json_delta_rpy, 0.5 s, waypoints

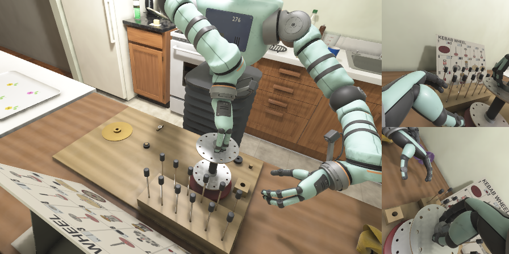R 524 190 182, -1 -1 -100, 92 40 -2, 24, tips 12 20 105, 18 55 105, 3 58 105. L 550 337 149, -4 -84 -54, -100 6 -2, 61, tips 13 -2 105, 18 -76 105, 3 -75 105. Base. Camera 914 287 541, -71 -34 -62, -48 87 7

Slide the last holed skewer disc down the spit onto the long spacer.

{"right": {"position": {"x": 0.2, "y": -1.3, "z": 12.2}, "grip": 0.52, "thumb": {"thumb_x": 0.0, "thumb_y": -7.9, "thumb_z": 0.0}, "index": {"index_x": 0.0, "index_y": 13.2, "index_z": 0.0}, "middle": {"middle_x": 0.0, "middle_y": 8.1, "middle_z": 0.0}}, "left": {"position": {"x": 23.1, "y": -45.1, "z": 39.8}, "rotation": {"roll": 18.4, "pitch": -3.8, "yaw": -8.1}, "grip": 0.31, "thumb": {"thumb_x": -0.1, "thumb_y": -19.4, "thumb_z": 0.1}, "index": {"index_x": -0.1, "index_y": 15.2, "index_z": -0.1}, "middle": {"middle_x": 0.0, "middle_y": 16.4, "middle_z": 0.0}}, "base": {"forward": -0.1, "left": 0.6, "turn_left": 0.0}}
